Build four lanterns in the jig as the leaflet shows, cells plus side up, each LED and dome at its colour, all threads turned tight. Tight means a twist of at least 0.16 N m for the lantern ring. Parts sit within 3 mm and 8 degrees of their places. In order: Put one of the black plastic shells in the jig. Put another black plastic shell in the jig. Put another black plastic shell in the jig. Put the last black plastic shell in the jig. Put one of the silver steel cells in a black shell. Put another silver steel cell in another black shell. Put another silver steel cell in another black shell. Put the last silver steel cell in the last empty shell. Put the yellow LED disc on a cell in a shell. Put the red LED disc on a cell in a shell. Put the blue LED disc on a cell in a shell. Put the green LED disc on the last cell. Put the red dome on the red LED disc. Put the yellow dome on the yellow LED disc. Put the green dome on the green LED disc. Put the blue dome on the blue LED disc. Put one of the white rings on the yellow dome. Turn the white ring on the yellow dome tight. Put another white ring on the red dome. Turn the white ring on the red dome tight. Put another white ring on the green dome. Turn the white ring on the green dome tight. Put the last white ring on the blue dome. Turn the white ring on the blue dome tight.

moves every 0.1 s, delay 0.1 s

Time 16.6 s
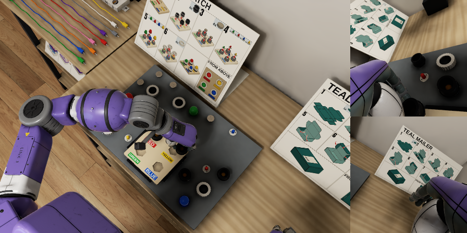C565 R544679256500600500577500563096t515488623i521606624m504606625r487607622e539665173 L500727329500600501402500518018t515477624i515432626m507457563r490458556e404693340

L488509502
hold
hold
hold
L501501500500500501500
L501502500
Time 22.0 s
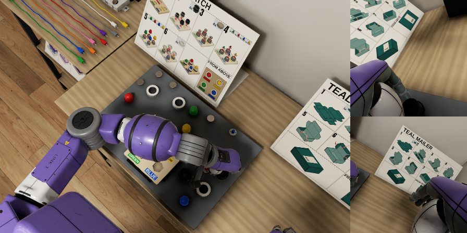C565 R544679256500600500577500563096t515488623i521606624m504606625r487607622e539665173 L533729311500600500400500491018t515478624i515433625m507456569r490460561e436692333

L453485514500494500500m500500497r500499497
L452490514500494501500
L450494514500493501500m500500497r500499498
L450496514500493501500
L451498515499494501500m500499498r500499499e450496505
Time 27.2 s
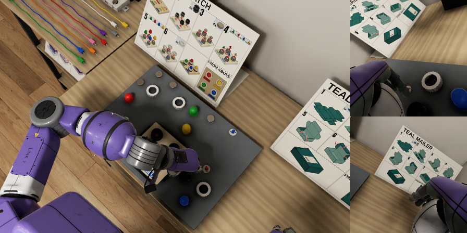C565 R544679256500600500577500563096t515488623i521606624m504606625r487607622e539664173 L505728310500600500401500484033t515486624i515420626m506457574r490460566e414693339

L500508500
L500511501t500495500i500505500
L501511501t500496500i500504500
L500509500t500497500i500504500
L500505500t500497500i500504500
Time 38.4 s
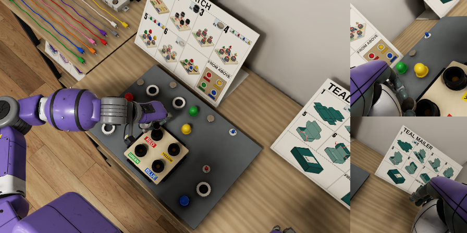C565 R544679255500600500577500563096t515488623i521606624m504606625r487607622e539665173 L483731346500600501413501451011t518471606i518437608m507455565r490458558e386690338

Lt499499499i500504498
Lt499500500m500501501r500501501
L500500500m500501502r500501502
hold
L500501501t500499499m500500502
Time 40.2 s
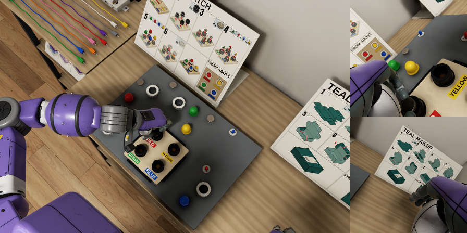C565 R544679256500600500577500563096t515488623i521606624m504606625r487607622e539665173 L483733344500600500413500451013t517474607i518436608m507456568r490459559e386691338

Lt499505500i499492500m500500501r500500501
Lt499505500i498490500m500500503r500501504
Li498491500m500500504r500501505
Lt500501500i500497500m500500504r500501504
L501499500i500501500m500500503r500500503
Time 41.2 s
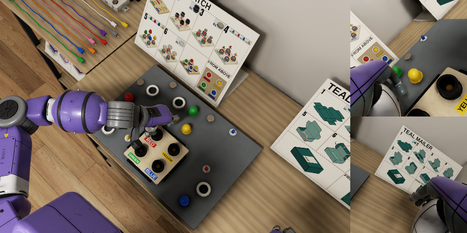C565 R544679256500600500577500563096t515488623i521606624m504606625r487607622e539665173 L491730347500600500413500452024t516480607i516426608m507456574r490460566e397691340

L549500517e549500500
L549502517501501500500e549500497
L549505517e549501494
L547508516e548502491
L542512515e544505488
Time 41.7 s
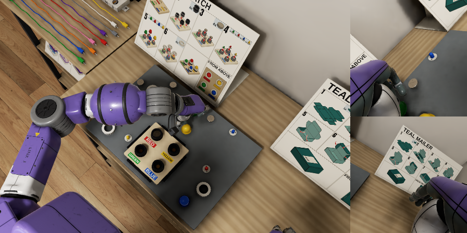C565 R544680256500600500577500563096t515488623i521606624m504606625r487607622e539664173 L516731356499600499412499453024t516480607i516426608m507456574r490460566e423691337

L531515511501501499500e533505490
L518517506
L507512503
hold
L500501501
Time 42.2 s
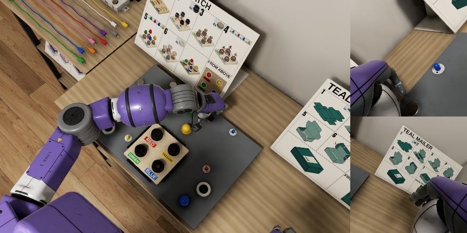C565 R544679256500600500577500563096t515488623i521606624m504606625r487607622e539665174 L528737360499600500411499454024t516480607i516426608m507456574r490460566e433694334

hold
hold
L500503500t500497500i500503500
L501506501t501495500i501505500
L501508501i501505500
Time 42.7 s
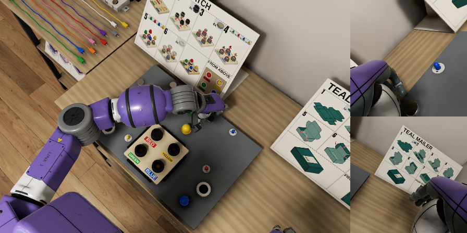C565 R544679256500600500577500563096t515488623i521606624m504606625r487607622e539665174 L528739360500600500411500454020t517477607i517429608m507456574r490460566e433694334

L501508500i501505500
L500506500t500498500i500505500
Li500505500
L499502500t500497500i500505500
Lt500497499i500505500
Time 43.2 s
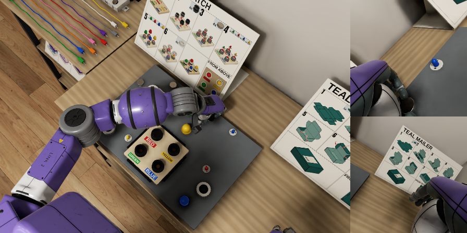C565 R544679256500600500577500563096t515488623i521606624m504606625r487607622e539665174 L528741360500600500411500454013t517474607i518436608m507456574r490460566e433695334

Lt500500499i500501500
Lt500498499i500503499m500500499r500500499
L499500499i501503498m500500497r500500497
L496489496500501500500t501496499i501504498
L490478491500503500500i501505499m500500497r500500497
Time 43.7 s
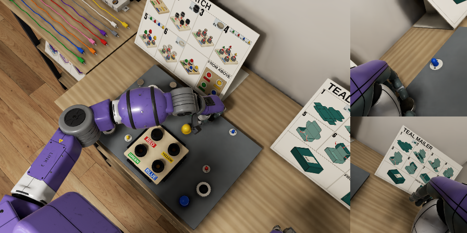C565 R544680256500600500577500563096t515488623i521606624m504606625r487607622e539665174 L527740359500600500411500454011t517472606i518437607m507456571r490460563e432695334

L479473480500504500500t500497499m500500497r500500497
L467476470500504500500m500500497
L461484464499504500500m500500497r500500497e459494510
L458490461499504500500e457494508
L458496460499505501500m500500497r500499498e460496505
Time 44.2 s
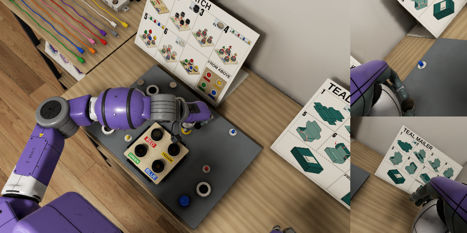C565 R544679256500600500577500563096t515488623i521606624m504606625r487607622e539664173 L511729344501600501408501461010t518471607i518437608m507456567r490459559e414691339

L459500461499505501500e462498503
L468505469499504501500
L479509480499503501500
L489508489
Lm500499500r500499499
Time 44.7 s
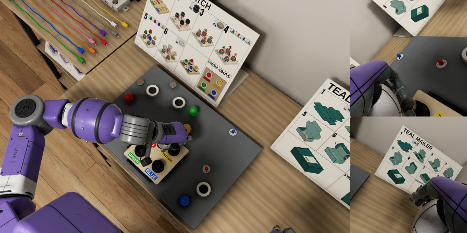C565 R544679256500600500577500563096t515488623i521606624m504606625r487607622e539665174 L497732331500600500406500466010t518471607i518437608m507456565r490459558e401692340

hold
hold
L500500501
L500502502
L499503502
L499503501
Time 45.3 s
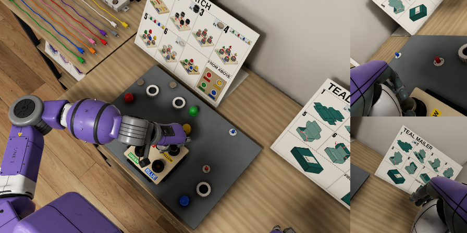C565 R544679256500600500577500563096t515488623i521606624m504606625r487607622e539665174 L497732331500600500406500466011t518471607i518437608m507455565r490458557e400692340

L500502500
hold
hold
hold
Lt500499499i500503499
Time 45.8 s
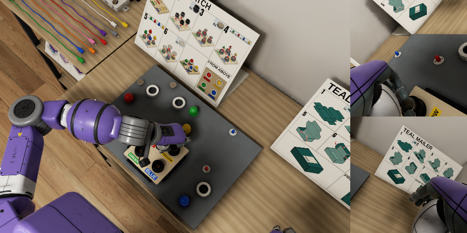C565 R544679256500600500577500563096t515488623i521606624m504606625r487607622e539665174 L497733331500600500406500466011t518471607i518437608m507455565r490458557e400692340

Lt500499500i500501500
Lt500501500i500499500
Lt500502500i500498500
L500501500t500503500i500498500
Lt500503500i500497500
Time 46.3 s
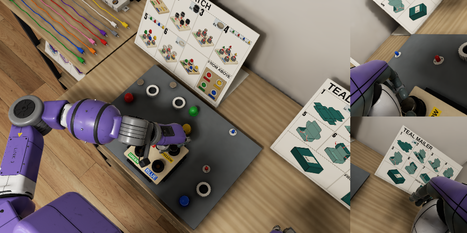C565 R544679256500600500577500563096t515488623i521606624m504606625r487607622e539665174 L497733331500600500406500466014t518474607i518435608m507455565r490458557e400692340

Lt499509499i499490500m500501504r500501503
Lt498507499i498489499m500500506r500501505
Lt499504499i498491499m500501507r500502506
Lt500499500i500498500m500500505r500501505
L498496504i500502500r500501504
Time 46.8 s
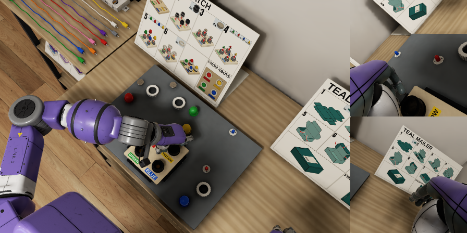C565 R544679256500600500577500563096t515488623i521606624m504606625r487607622e539665174 L497733331500600500406500466026t516481606i516423607m507456572r490460564e400692340

L495489510m499500502
L490485522i500502500
L484487535500499500500m500500501
L480492543
L478495547
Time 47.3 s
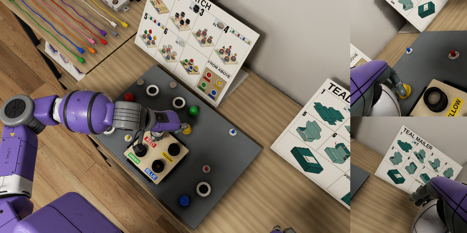C565 R544679256500600500577500563096t515488623i521606624m504606625r487607622e539665174 L491728345500600500406500466023t517479606i516426607m506456574r490460566e393690339

L478498548e482496497
L478500547500499500500e485496497
L477501549e487498497
L478503547e492500498
L478504547
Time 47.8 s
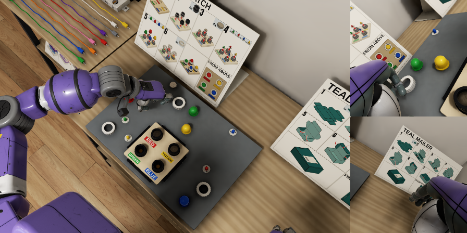C565 R544679256500600500577500563096t515488623i521606624m504606625r487607622e539664173 L479728369500600499406500465023t517479606i516426607m506456574r490460566e387689338

L478506548501499500500
L479509546
L479513545
L483517536
L489520524
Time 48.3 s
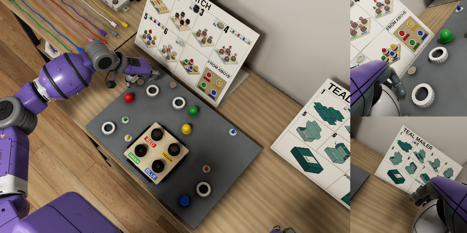C565 R544679256500600500577500563096t515488623i521606624m504606625r487607622e539664173 L468733393500600499407500464023t517479606i516426607m506456574r490460566e389691338

L495517512501499500500
hold
hold
hold
L500503500t500495500i500505500
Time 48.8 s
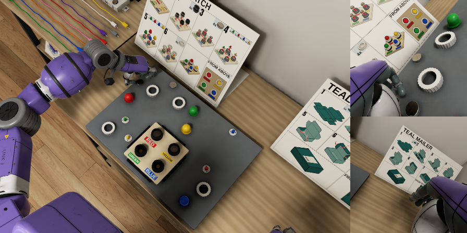C565 R544679256500600500577500563096t515488623i521606624m504606625r487607622e539664173 L467737396500600500407500463023t517479606i516426607m506456574r490460566e390693338

L500506500
L500508499i500505500
L500508499i501505500
L500506500t501499500i501505500
L500504500t501498500i501505500
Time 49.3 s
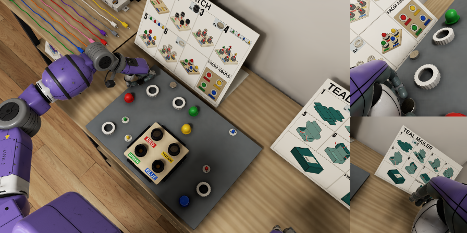C565 R544679256500600500577500563096t515488623i521606624m504606625r487607622e539664173 L467741395500600500407500463014t517474606i518435607m506456574r490460566e390694338

Lt500497500i500505500
Li499500500
Lt500499499i500501499m500500499
Lt501498498i501503498m500500497r500500497
L500499500
L500488495500501500500t500497499i500504499m500500497r500500497
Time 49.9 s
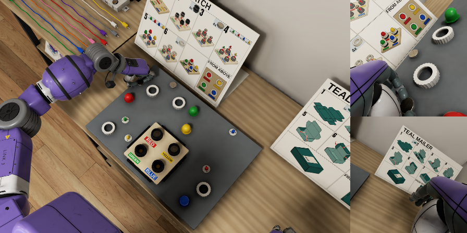C565 R544679256500600500577500563096t515488623i521606624m504606625r487607622e539664173 L467741395500600500407500463011t518472606i518437607m506456572r490460564e390694338

L501477487500502500500m500500497r500500497
L502473472500502500500m500500497e482486497
L503476457500502500500m500500497r500500497e476488495
L503481447499502500500e474491493
L503487443499503500500m500500497r500499498
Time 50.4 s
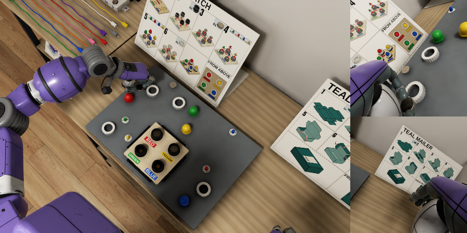C565 R544679256500600500577500563096t515488623i521606624m504606625r487607622e539665173 L468730379500600501406500467010t518471606i518436608m507456567r490460559e380689336

L503492443499503500500
L503496442499503500500
L504497442499503500500m500499499r500499499
L504499443499503500500
L503502443499503500500
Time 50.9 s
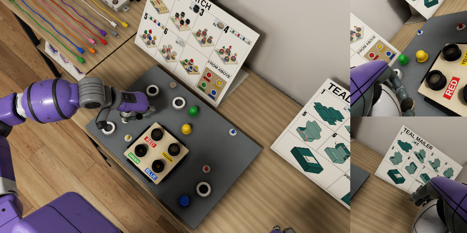C565 R544679256500600500577500563096t515488623i521606624m504606625r487607622e539664173 L470727349500600501404500471011t518471606i518436608m507455565r490458558e372688333

L503506447499503500500
L502510458
L502513472499502501500
L501510486
hold
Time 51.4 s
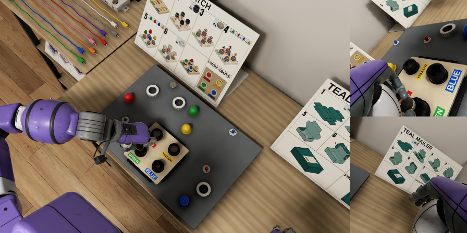C565 R544679256500600500577500563096t515488623i521606624m504606625r487607622e539664173 L470732330499600500403499475011t518471606i518436608m507455565r490458558e373689333

hold
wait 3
L501500501
hold
hold
hold
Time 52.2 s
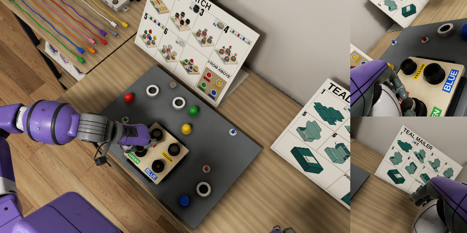C565 R544679256500600500577500563096t515488623i521606624m504606625r487607622e539664173 L471732330499600500403499475011t518471606i518436608m507455565r490458558e373689333

L499500500
L499501500
L499503500
L499504500
hold
L500501500
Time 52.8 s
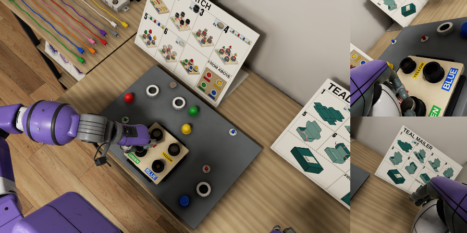C565 R544679256500600500577500563096t515488623i521606624m504606625r487607622e539664173 L470733330499600500403499475011t518471606i518436608m507455565r490458558e372689333

hold
Lt499499499i501505498r500499500
hold
Lt499500500i500503499
Lt501500500i499500500r500501500
Lt501501500i500499500
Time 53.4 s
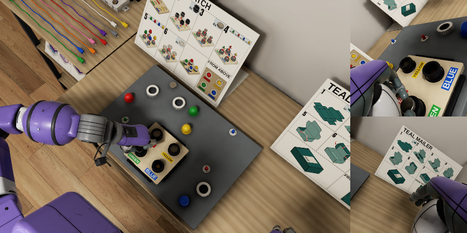C565 R544679256500600500577500563096t515488623i521606624m504606625r487607622e539664173 L470733330499600500403499475011t517472607i518436608m507455565r490457558e372689333

Lt500502500i500498500
Li500497500
Lt499503500i499497500
Lt499507501i499491500m500501504r500501503
Lt499506500i498491500m500500506r500501505
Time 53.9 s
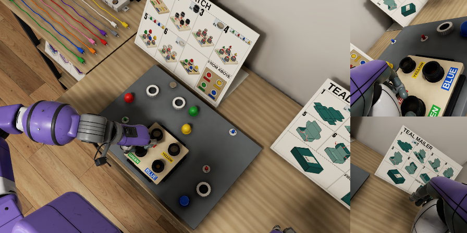C565 R544679256500600500577500563096t515488623i521606624m504606625r487607622e539664173 L470733330499600500403499475017t517475607i517432607m507455565r490458558e372689333

Li499493500m500500506r500501506
Li500499500m500501505r500500505
L502496505i500502500r500500503
L505488513500501499500m500500502r500500502
L511485526
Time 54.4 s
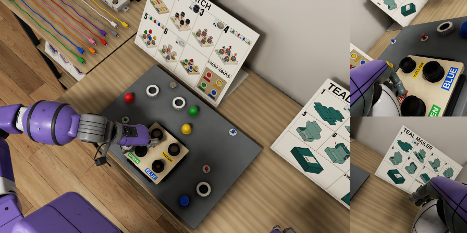C565 R544679256500600500577500563096t515488623i521606624m504606625r487607622e539664173 L471732332499600500403499475024t516480607i516426608m507457573r490460565e373689334

L517488540500502500500m500500501e517499507
L521493550e524500509
L522497553501502500500e527500509
L522500554501502500500
L522500554501502500500
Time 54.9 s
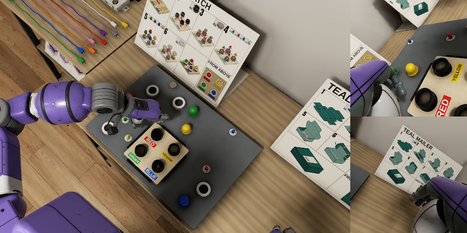C565 R544680256500600500577500563096t515488623i521606624m504606625r487607622e539665173 L480728354500600500402500479024t516480607i516427608m507457574r490460566e386689338

L522503553
L522505553501501500500
L521508551501502499500
L519511547
L517515542501501500500
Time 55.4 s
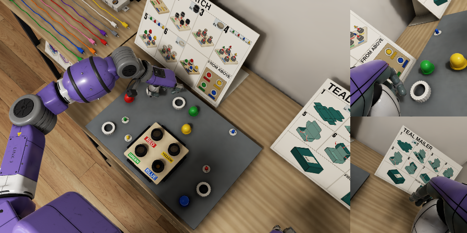C565 R544679256500600500577500563096t515488623i521606624m504606625r487607622e539664173 L492730381500600499402500482024t516480607i516427608m507457574r490460566e409692340

L513519531501501500500
L508520518502501500500
L503513508
L500504503
hold
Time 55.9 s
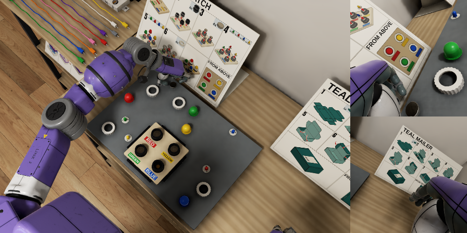C565 R544679256500600500577500563096t515488623i521606624m504606625r487607622e539664173 L496737393500600500401500484024t516480607i516427608m507457574r490460566e423693337

hold
L500503500t501496500i501504500
L500506499t501495500i501505500
L500509499i501505500
L500509500t500497500i500505500
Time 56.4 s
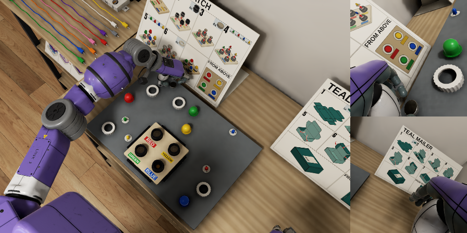C565 R544679256500600500577500563096t515488623i521606624m504606625r487607622e539664173 L496740393500600500401500484017t517476607i517431607m507457574r490460566e422694337

L500506500i500505500
L500503500t500498500i500505500
Lt500497500i500505500
L500501500t501496500i500500501
Lt500499499i500501499
Lt500498498i501503498m500500497r500500497
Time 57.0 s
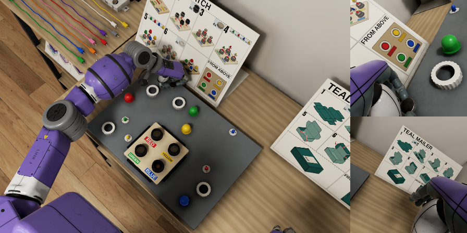C565 R544679255500600500577500563096t515488623i521606624m504606625r487607622e539664173 L496741393500600500401500483011t517473607i518436608m507457574r490460566e422695337

L500500499i501504498
L499490495t501497499i501505499m500500497r500500497
L498479488m500500497r500500497e482490505
L496475473t500498499m500500497
L494478459m500500497r500500497
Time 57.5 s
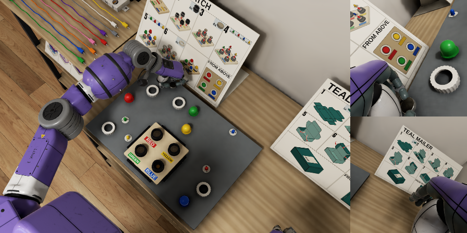C565 R544679256500600500577500563096t515488623i521606624m504606625r487607622e539664173 L496736389500600501401500483010t518472606i518437608m507457570r490460561e414692339

L492485450
L491488445m500500497r500499498
L491492445
L491493444
L492495445m500499499r500499499
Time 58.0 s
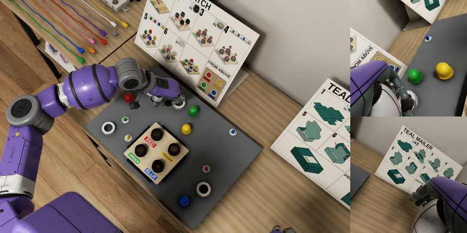C565 R544679256500600500577500563096t515488623i521606624m504606625r487607622e539664173 L492729362500600501401501483010t518472606i518437608m507457565r490459559e396691339

L492497445e483495498
L492499444
L491500443
L491503445
L492505447
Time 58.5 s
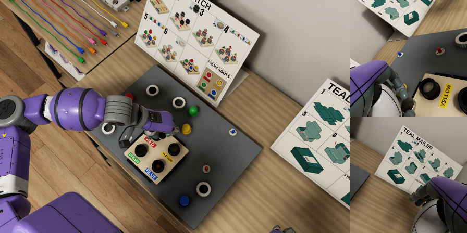C565 R544679256500600500577500563096t515488623i521606624m504606625r487607622e539664173 L487728333500600501401501483011t518472606i518437608m507456565r490458558e389690338

L494508458
L496511471
L498509485
hold
L500500499499501500500
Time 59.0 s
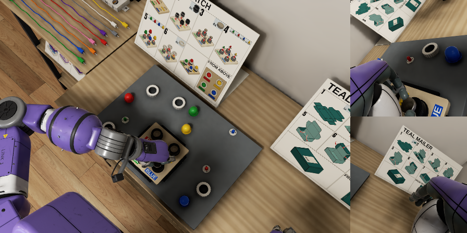C565 R544679256500600500577500563096t515488623i521606624m504606625r487607622e539664173 L484732317500600501401500483011t518472606i518437608m507456565r490458558e390692338

L500500500
hold
hold
L500501501
L500503502
L500504502
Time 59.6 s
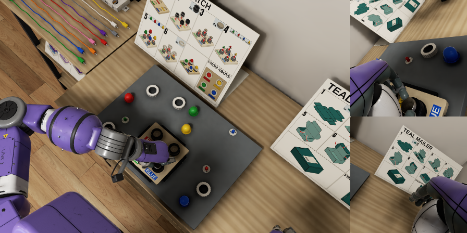C565 R544679256500600500577500563096t515488623i521606624m504606625r487607622e539664173 L484732317500600500401500484011t518472606i518437608m507456565r490458558e389692338

L500503501
L500502500
hold
hold
hold
L500501499
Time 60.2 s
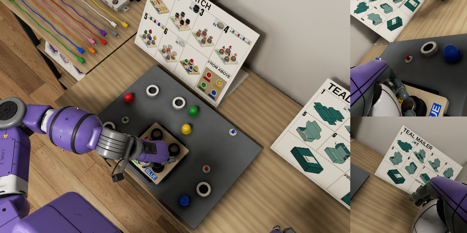C565 R544679256500600500577500563096t515488623i521606624m504606625r487607622e539664173 L484733318500600500401500484011t518472606i518437608m507456565r490458558e389692338

hold
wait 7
Lt499499500i500503499
Lt499500500i500501500
Lt500501500i500499500
Lt500502500i500498500
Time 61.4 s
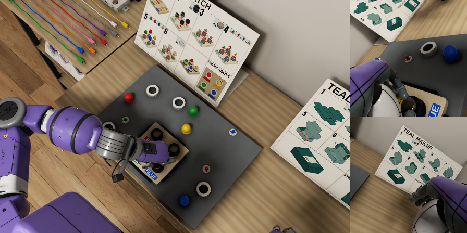C565 R544679255500600500577500563096t515488623i521606624m504606625r487607622e539664173 L484733317500600500401500484011t517472607i518436608m507456565r490458558e389692338

Lt500503500i500498500
Lt500503500i500497500
Lt499505500i499493500m500501503r500501503
Lt499505500i499493500m500500506r500501505
Li498494501m500501507r500501505
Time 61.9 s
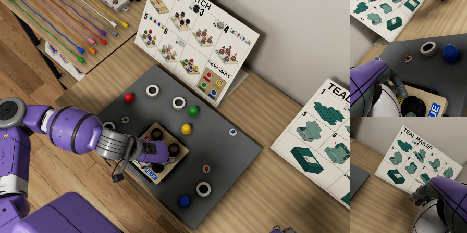C565 R544679256500600500577500563096t515488623i521606624m504606625r487607622e539664173 L484733317500600500401500484019t517477606i517431607m507456566r490459559e389692338

Lt500499500i499498501m500500505r500501505
L500497500i500501500m500500503
L500490499m500500502
L500485499t500499500i500502500r500500501
L500484500i500501500
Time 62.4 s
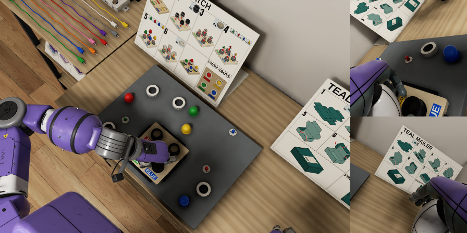C565 R544679256500600500577500563096t515488623i521606624m504606625r487607622e539664173 L484731317500600500401500484020t517477606i517429608m507457574r490460565e390691338

L500487501e503492500
L500493500
hold
hold
hold
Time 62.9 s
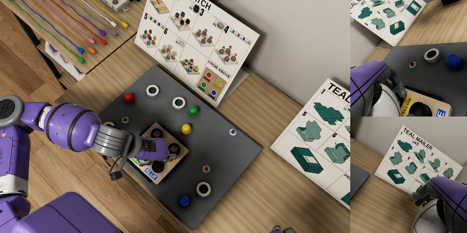C565 R544679256500600500577500563096t515488623i521606624m504606625r487607622e539664173 L484727317500600500401500484019t517477606i517429608m507457574r490460566e390689339

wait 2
Lt500502503i499497505
Lt501509512i498487514
Lt500522517i498475516
Lt500530512i500473509
Lt500524504i501484502
Lt498512500i501492499
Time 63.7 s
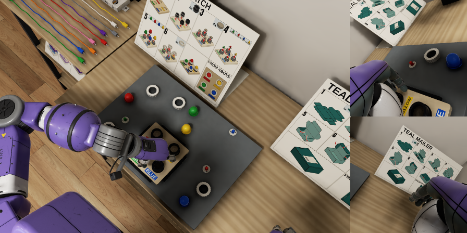C565 R544679256500600500577500563096t515488623i521606624m504606625r487607622e539664173 L484727317500600500401500484061t517504624i515399625m507457574r490460566e390689339

Lt498505499
hold
L500500501t500497501i500502501
L497498503500498500500t500491501i500507501
L494496506500497500500t500488501i500511501
